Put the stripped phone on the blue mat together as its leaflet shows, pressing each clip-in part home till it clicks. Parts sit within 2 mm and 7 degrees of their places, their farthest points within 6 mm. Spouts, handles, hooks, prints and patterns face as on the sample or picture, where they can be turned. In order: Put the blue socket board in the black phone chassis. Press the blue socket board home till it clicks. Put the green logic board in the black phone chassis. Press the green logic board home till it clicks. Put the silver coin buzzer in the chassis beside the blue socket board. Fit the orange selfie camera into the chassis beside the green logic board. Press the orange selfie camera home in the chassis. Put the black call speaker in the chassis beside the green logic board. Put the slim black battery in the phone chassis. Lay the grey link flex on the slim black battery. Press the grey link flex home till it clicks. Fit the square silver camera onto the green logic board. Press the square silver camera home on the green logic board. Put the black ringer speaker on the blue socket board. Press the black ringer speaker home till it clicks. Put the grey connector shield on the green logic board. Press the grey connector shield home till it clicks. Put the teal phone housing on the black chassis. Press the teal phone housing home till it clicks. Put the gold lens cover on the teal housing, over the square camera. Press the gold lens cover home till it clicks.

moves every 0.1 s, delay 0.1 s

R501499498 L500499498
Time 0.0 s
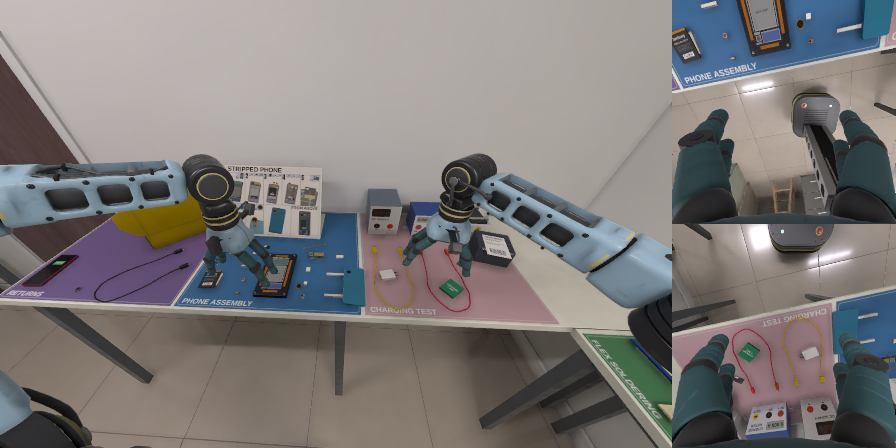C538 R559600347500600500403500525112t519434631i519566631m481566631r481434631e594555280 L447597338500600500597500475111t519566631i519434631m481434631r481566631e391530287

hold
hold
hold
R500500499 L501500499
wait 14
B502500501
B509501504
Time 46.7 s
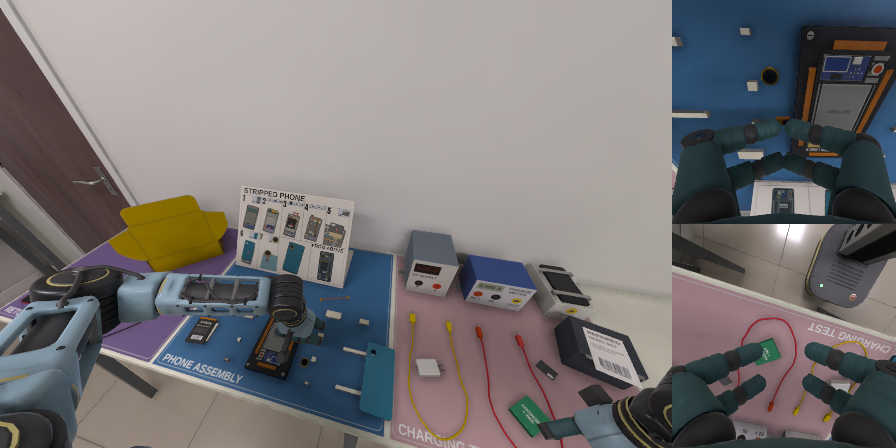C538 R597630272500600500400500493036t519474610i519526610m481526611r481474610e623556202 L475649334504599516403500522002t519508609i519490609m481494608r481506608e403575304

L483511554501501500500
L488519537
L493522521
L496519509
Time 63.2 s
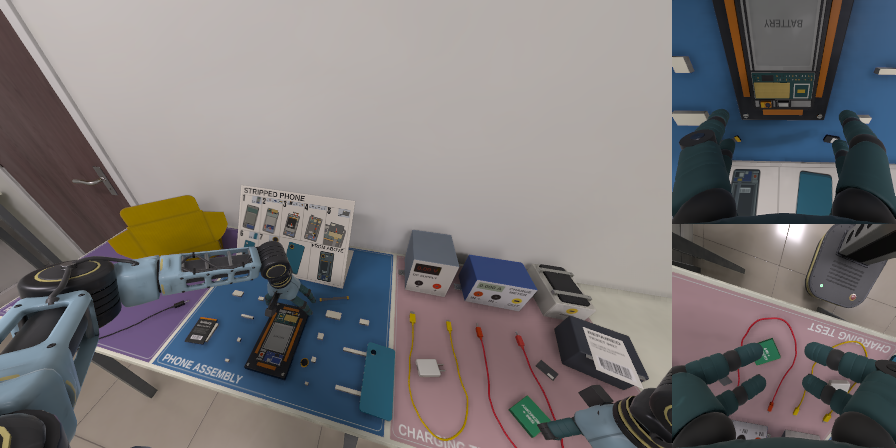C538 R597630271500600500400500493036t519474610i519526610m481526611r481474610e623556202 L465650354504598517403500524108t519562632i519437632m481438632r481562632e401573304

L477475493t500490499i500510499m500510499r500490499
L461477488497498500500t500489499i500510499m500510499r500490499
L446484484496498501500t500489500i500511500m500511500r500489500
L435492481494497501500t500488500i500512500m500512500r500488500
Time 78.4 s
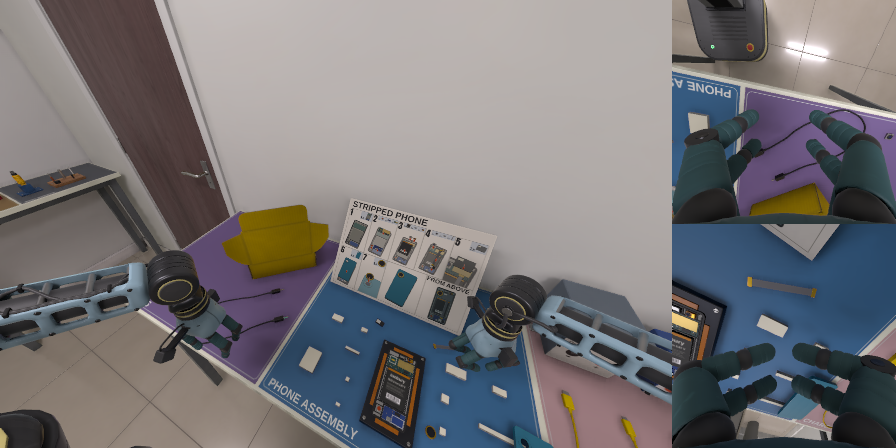C538 R579643311502600492598500520014t519485609i519515609m481515609r481485609e618571252 L432629315500600500403500524051t519534631i519466631m481466631r481534631e376556266

R489507524500441500500
R489508523500440499500
R488508523500440499500
R488508522500442499500
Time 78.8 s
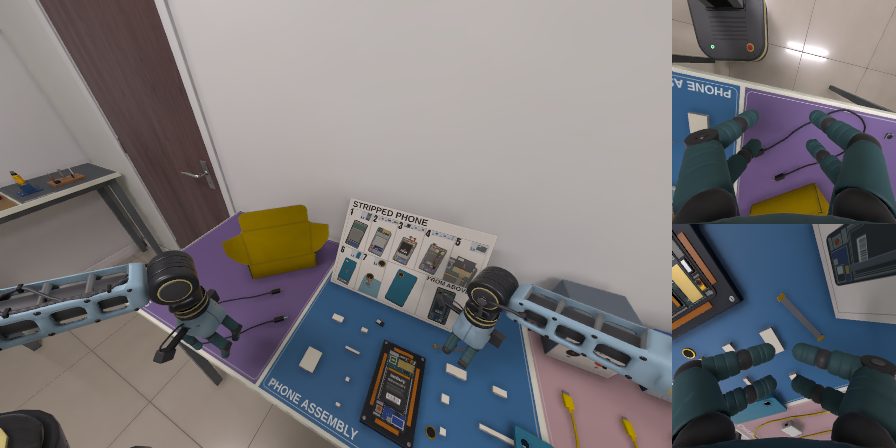C538 R576646318507600494567500574014t519485609i519515609m481515609r481485609e613572260 L432629315500600500403500524051t519534631i519466631m481466631r481534631e376556266

R489509521500445499500
R491515517500455499500
R494521513500466499500
R497523507500479500500
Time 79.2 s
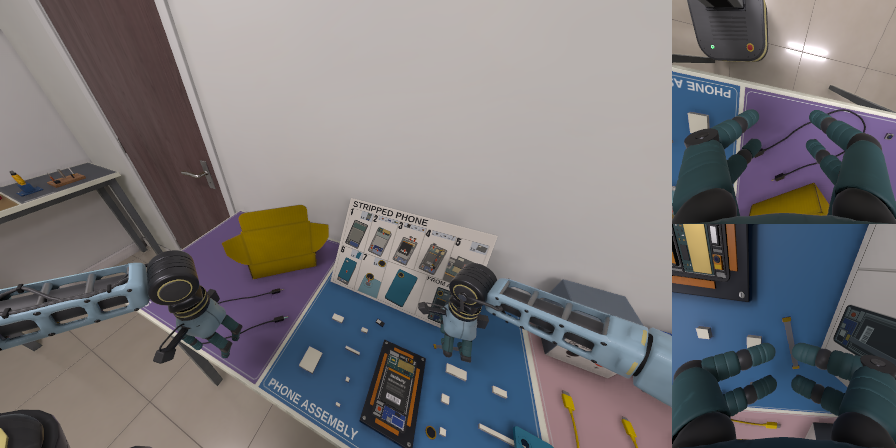C538 R573650324510599497522500598014t519485609i519515609m481515609r481485609e609573265 L432630314500600500403500524051t519534631i519466631m481466631r481534631e376556265

R499520503
hold
R500507499
hold
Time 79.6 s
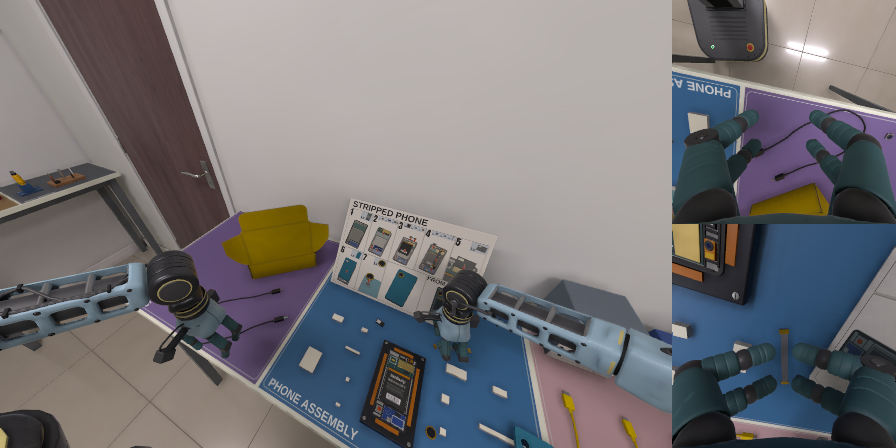C538 R572655326510599498513501599014t519485609i519515609m481515609r481485609e607575266 L432630314500600500403500524051t519534631i519466631m481466631r481534631e376556265

hold
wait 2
Lt500502501i500498501m500498501r500502501
Lt500510502i500490502m500491502r500510502
Lt500521502i500479502m500479502r500521502
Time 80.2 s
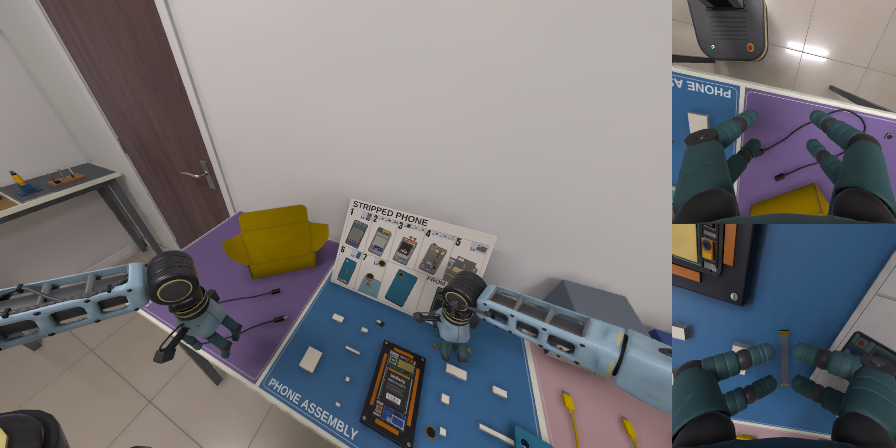C538 R572655326510599498513500599014t519485609i519515609m481515609r481485609e607575266 L432630314500600500403500524058t519537632i519463632m481463632r481537632e376556265

Lt500524501i500473500m500473500r500527500
Lt500521498i500477498m500477498r500523498
hold
Lt500506498m500493498
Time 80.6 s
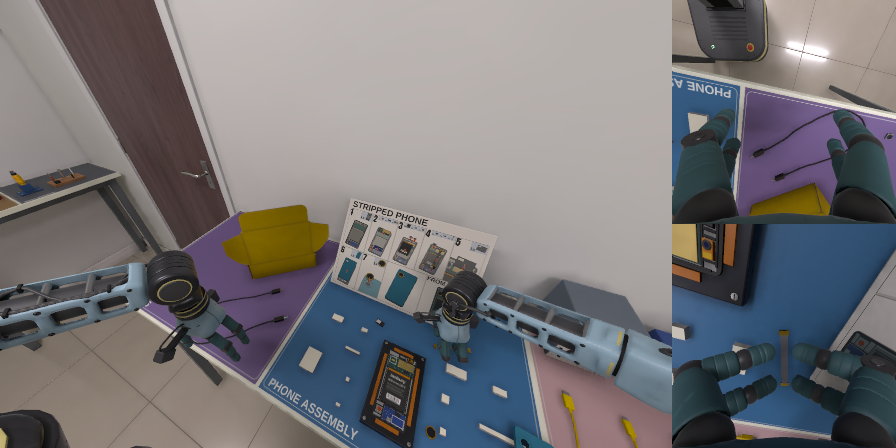C538 R572655326510599498513500599014t519485609i519515609m481515609r481485609e607575266 L432630314500600500403500524111t519564632i519437632m481437632r481563632e376556265

Lr500503499
Lt500501500
L500499498t500488500i500511500m500512500r500489500
R501499499 L500499496
L500499495t500489500i500511500m500511500r500489500
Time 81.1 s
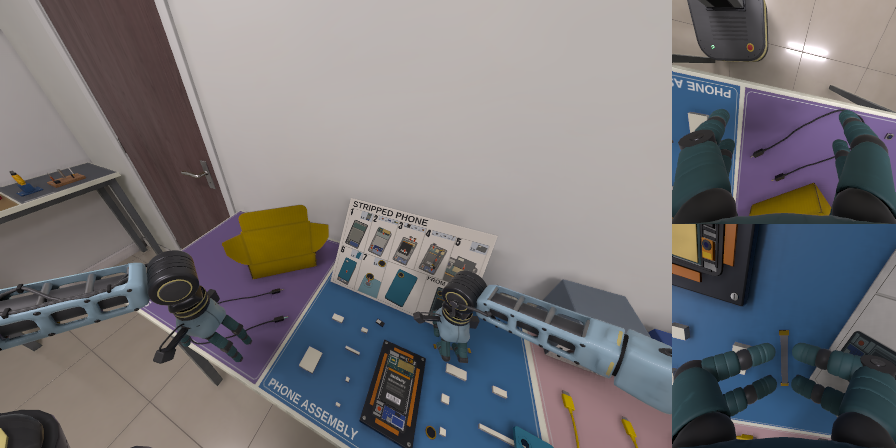C538 R572655326510599498513500599014t519485609i519515609m481515609r481485609e607575266 L432629314500600500403500524103t519559632i519440632m481440632r481560632e376556265

L500499495t500489499i500510499m500511499r500490499
Lt500489497i500510500m500511499r500490500
Lt500488491i500511495m500511493r500489495
Lt500483483i500511489m500513487r500489489
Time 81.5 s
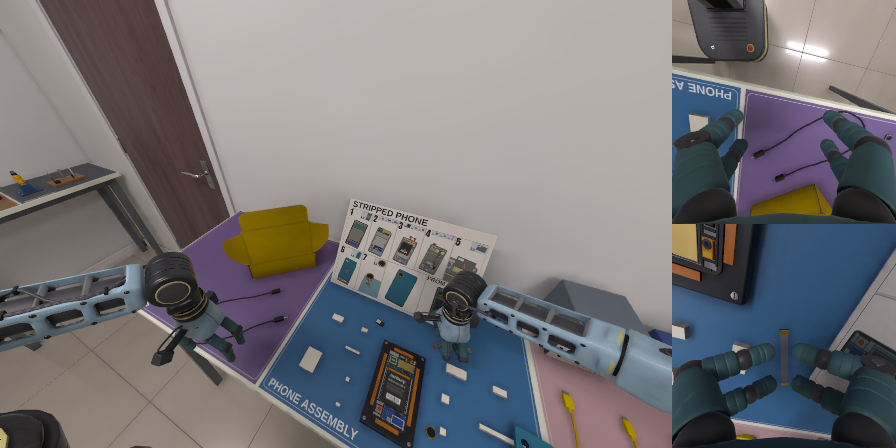C538 R572655326510599498513500599014t519485609i519515609m481515609r481485609e607575266 L432629313500600500403500524076t519544629i519452631m481454631r481548631e376556265

Lt500485484i500516483m500516483r500483483
Lt500489488i500514484m500514485r500486484
Lt500492493i500511488m500510489r500489488
Lt500492496i500509492m500508493r500492492
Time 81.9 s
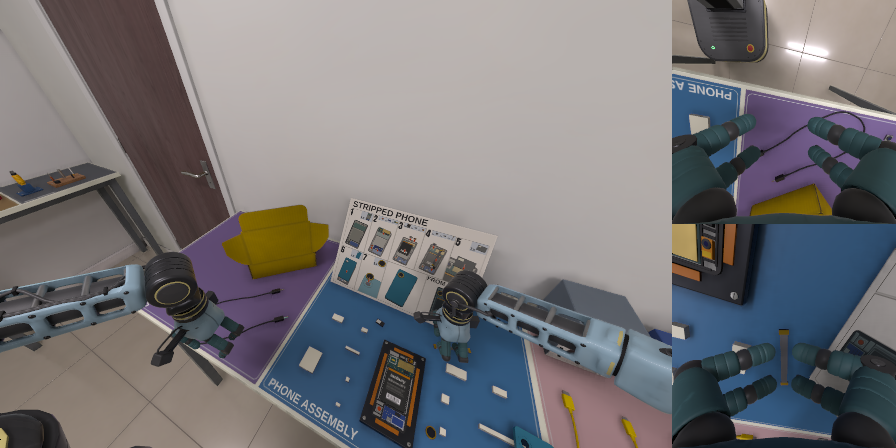C538 R572655326510599498513500599014t519485609i519515609m481515609r481485609e607575266 L432629313500600500403500524040t519527611i519470615m481471614r481530615e376556264

Lt500491499i500508496m500509497r500492496
Lt500495500i500510498m500509499r500491498
Lt500497500i500504499m500505500r500497499
Lm500501499r500499499
